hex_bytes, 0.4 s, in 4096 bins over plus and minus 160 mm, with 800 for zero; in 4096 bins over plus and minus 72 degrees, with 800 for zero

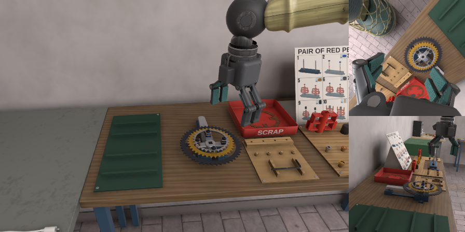R 146 332 528, -2 100 0, -48 -1 88, 108. Camera 558, -1 55 84, 100 2 0

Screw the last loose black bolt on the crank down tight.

79F7756D7800800800000
